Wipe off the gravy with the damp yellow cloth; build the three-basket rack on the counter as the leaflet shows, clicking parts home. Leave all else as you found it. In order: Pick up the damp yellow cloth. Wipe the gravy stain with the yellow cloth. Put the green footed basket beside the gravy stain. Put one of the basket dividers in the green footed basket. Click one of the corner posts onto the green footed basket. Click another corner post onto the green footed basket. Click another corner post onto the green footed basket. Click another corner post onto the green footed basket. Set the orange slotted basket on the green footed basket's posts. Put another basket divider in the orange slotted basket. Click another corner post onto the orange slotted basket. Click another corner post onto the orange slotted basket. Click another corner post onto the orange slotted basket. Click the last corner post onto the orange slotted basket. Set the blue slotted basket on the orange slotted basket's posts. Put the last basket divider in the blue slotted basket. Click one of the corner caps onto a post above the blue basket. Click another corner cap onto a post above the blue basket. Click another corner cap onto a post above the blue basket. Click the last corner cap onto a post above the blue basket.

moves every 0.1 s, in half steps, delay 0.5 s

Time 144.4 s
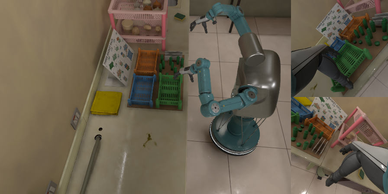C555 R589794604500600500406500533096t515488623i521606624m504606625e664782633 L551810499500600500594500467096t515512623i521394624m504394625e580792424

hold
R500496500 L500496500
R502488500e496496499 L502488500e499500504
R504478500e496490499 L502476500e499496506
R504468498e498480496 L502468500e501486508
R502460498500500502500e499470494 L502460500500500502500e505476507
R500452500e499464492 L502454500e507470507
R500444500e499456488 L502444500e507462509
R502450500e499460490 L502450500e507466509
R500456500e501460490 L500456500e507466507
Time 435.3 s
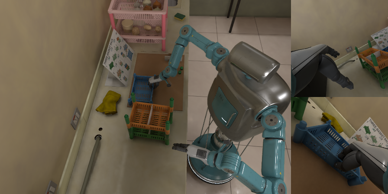C555 R495845510486599502402486514000t515538624i521551625m505551625e559758555 L533757349466584541589543485096t516513623i521396625m504393625e623773307

R500404500500500504500
R500400500500498502500
R500400498
R500402496
R500402496500498502500
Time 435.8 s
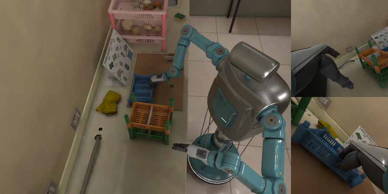C555 R495838509468595505406468513000t515539624i521552625m505552626e562758556 L533757349466584541589543485096t516513623i521396625m504393625e623773307

R497402494500496502500
R497402492500494500500
R499402488500492500500
R498404484500490502500
R498404480500486502500
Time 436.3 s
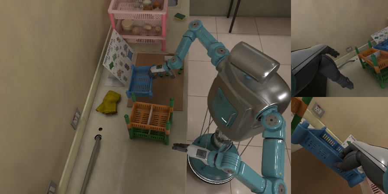C555 R495813509467594505406467512000t515539624i521552625m505552626e575755562 L533757349466584541589543485096t516513623i521396625m504393625e623773307

R497406474500482500500
R496408466498478500500
R495416456498470502500
R494422450500464502500
R493436446500462500500
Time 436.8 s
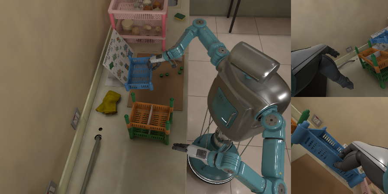C555 R495787506467594503406467506000t515539624i521552625m505552626e578754563 L533757349466584541589543485096t516513623i521396625m504393625e623773307

R493448446498462500500
R493460446498462502500
R493468446498462502500
R493476444500462500500t502515494i499490496m500492496
R491482445500462500500
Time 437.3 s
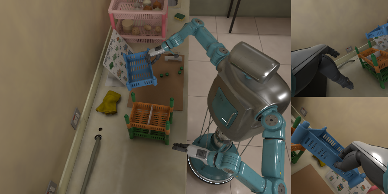C555 R494764496467594495407467484000t515539624i521552625m505552626e571750561 L533757349466584541589543485096t516513623i521396625m504393625e623773307

R491490445498462500500e471486479
R493492446498462500500e473486481
R493494446498462502500e471488479
R493500446498462502500
R491506445498462500500
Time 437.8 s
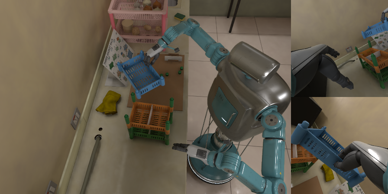C555 R492753481471594484418467453000t515539624i521552625m505552626e562747556 L533757349466584541589543485096t516513623i521396625m504393625e623773307

R493508444500462500500
R493512444500462500500
R493516446498462500500
R491524447498464500500
R492532451498466502500
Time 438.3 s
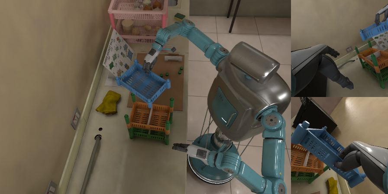C555 R491752466479594475440467427000t515539624i522552625m505552626e553744550 L533757349466584541589543485096t516513623i521396625m504393625e623773307

R496536464498476502500
R497534478498486500500
R501520492
hold
hold
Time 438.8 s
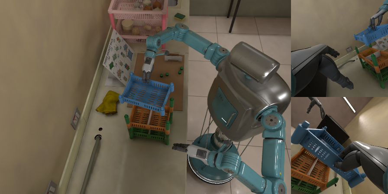C555 R489756452489594469468467411000t515539624i521552625m505552626e542744540 L533757349466584541589543485096t516513623i521396625m504393625e623773307

R500498500t503514495
R500498500500498500500
hold
R500500500
hold
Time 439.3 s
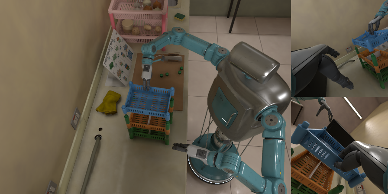C555 R488763446493594467480466408000t515539624i521552625m505552626e539746536 L533757349466584541589543485096t516513623i521396625m504393625e623773307

hold
hold
hold
hold
hold
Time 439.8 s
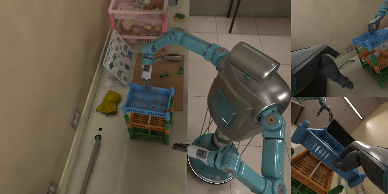C555 R488763446493594467480467408000t516539624i522552625m505552626e539746536 L533757349466584541589543485096t516513623i521396625m504393625e623773307

hold
hold
hold
hold
hold
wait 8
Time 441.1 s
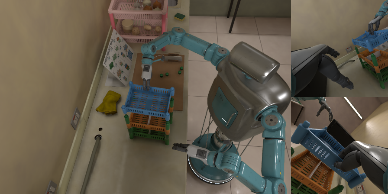C555 R488763446493594467480467408000t516539624i522552625m505552626e539746536 L533757349466584541589543485096t516513623i521396625m504393625e623773307

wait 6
R500504502492498501500
R500512502486498502500
R500520502488498501500
R500524502492498501500
R500526500494500501500e507506509
R500524500
R502514500
hold
R500500500
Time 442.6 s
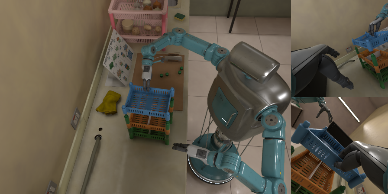C555 R488766446493592461482460410000t516539624i522552625m505552626e540749538 L533757349466584541589543485096t516513623i521396625m504393625e623773307

hold
hold
hold
hold
hold
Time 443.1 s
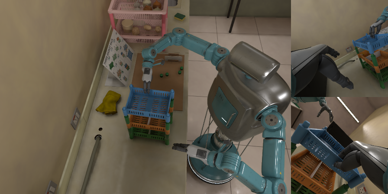C555 R488770446492591459482459411000t516539624i522552625m505552626e541750539 L533757349466584541589543485096t516513623i521396625m504393625e623773307

hold
hold
Rt501514495
hold
hold
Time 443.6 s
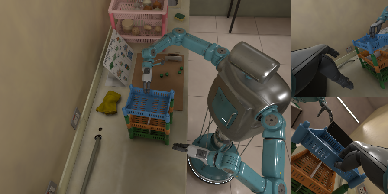C555 R488770446492591459482459411000t516539624i522552625m505552626e541750539 L533757349466584541589543485096t516513623i521396625m504393625e623773307

hold
hold
hold
hold
hold
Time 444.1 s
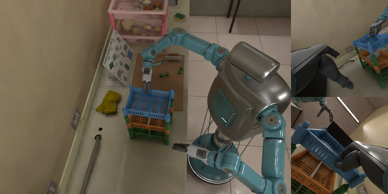C555 R488770446492591459482459411000t515539624i522552625m505552626e541750539 L533757349466584541589543485096t516513623i521396625m504393625e623773307

hold
hold
hold
hold
hold
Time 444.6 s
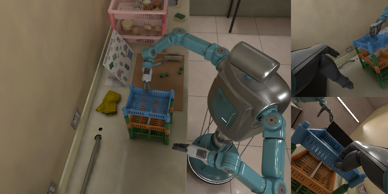C555 R488770446492591459482459411000t515539624i522552625m505552626e541750539 L533757349466584541589543485096t516513623i521396625m504393625e623773307

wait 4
R500502500
R500508500500498500500
R500510502
R500510502500498500500
R500510500
R500510500
R500512500
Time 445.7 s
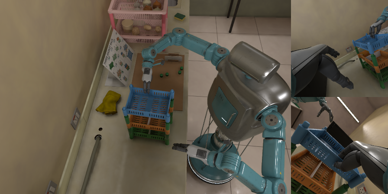C555 R488770446492591459482459411000t515539624i522552625m505552626e541750539 L533757349466584541589543485096t516513623i521396625m504393625e623773307

R500512500
R500512500
R500510500
R500510500
R500508500
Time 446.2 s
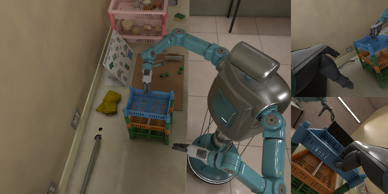C555 R488773446493591460483459410000t515539624i522552625m505552626e541752539 L533757349466584541589543485096t516513623i521396625m504393625e623773307

hold
hold
hold
hold
hold
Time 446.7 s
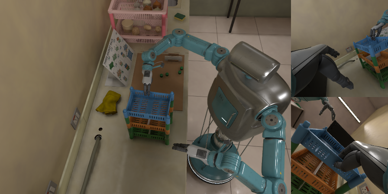C555 R488776446493591460483459410000t515539624i522552625m505552626e541753539 L533757349466584541589543485096t516513623i521396625m504393625e623773307

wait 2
R500504500t502512496i499491497
R500500500t501506498i499496498m500496498
Rt500499500i500500499m500501500
Ri500501500
Rt500498500i500502500m500502500
Rt500498500i500502500m500502500
Rt500496500i500504500m500504500
Rt500490500i500510500m500512499
Rt500488500i500512500m500513499
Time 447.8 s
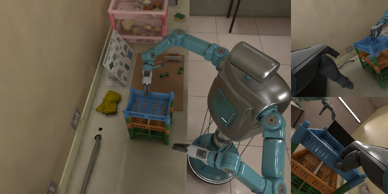C555 R488776446493591460483459410001t515538624i521554625m505553626e541753539 L533757349466584541589543485096t516513623i521396625m504393625e623773307

Rt500492500
Rt500497500
hold
hold
Rm499500500
hold
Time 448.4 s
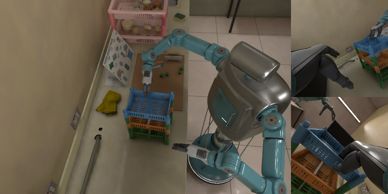C555 R488776446493591460483459410020t515528624i521563625m505564625e541753539 L533757349466584541589543485096t516513623i521396625m504393625e623773307

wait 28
R500480500
R500456502
R501434506500504500500
R500428516502508500500
R499452538504520500500
R497488559504532500500t500502500i500498500m500497500
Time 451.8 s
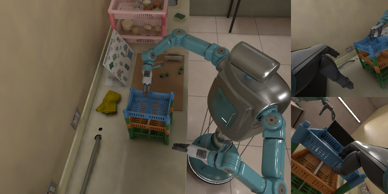C555 R488775446493591460483459410028t515525624i521568625m504568625e541753539 L533757349466584541589543485096t516513623i521396625m504393625e623773307

R500510566504536500500t500504500i500496500m500495500
R502518566504538498500i500496500m500495500
R502520564504538498500t500503500i500495500m500496500
R502522564506536497500t500503500
R504522564506536497500
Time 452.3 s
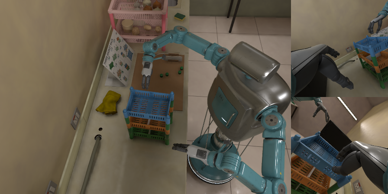C555 R488762452489592462473461412028t515525624i521568625m504568625e542748541 L533757348466584541589543485096t516513623i521396625m504393625e623773307

R504524564503538496500t499500500
R506524564503538496500t500505499i499496499m500497499
R506524562503538496500t500500501i499500500m501500500
R508522562503538496500t500504499i500497499m500498499
R510524561503538496500t500499501i500502501m500501501
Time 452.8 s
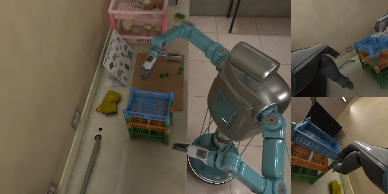C555 R488767470479594472445465425017t516530624i521562625m504562625e556749552 L533757348466584541589543485096t516513623i521396625m504393625e623773307

R510524563503536496500
R510524563503536496500t500499501e536508516
R512524561503538496500e534510514
R513524559501538496500e530510512
R513524559501538494500
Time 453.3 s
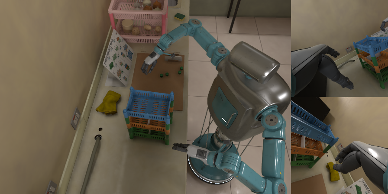C555 R489773487474595482421469448011t515533624i521559625m504560625e568750559 L533757349466584541589543485096t516513623i521396625m504393625e623773307

R515524559501538494500
R517524558501536494500
R517524558501536496500
R517526558501538496500
R519526558499538494500
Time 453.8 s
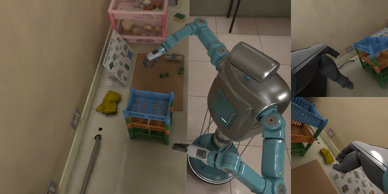C555 R492779504474596493406473477014t515532625i521561626m504561626e578752563 L533757349466584541589543485096t516513623i521396625m504393625e623773307

R521526558499538494500
R521526558499538494500
R523526558499538494500
R523526558499536494500e516508502
R525528557500536496500
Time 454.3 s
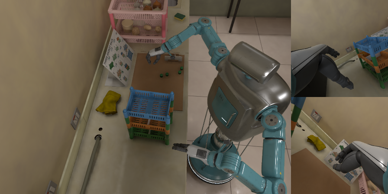C555 R497786520478597502403478511014t515532625i521561626m504561626e586753565 L533757349466584541589543485096t516513623i521396625m504393625e623773307

R525526557498538496500
R529528555497538494500
R529528555497538494500
R529530555498538496500
R531530557498536496500
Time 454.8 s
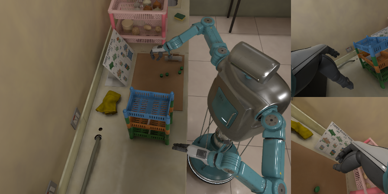C555 R503793535484599507411483543014t515532625i521561626m504561626e591754566 L533757349466584541589543485096t516513623i521396625m504393625e623773307

R533530554498536496500
R535530554498538496500
R535532554496538497500e514504500
R537534554496538497500e516508500
R539534554496538499500e518508500
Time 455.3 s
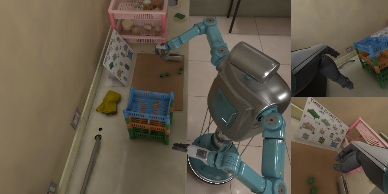C555 R511801550491599508431487571014t515532625i521561626m504561626e596754566 L533757349466584541589543485096t516513623i521396625m504393625e623773307

R539536552496536499500
R539536552496536499500
R543540553496538497500
R545544553496538499500
R543548551496536500500
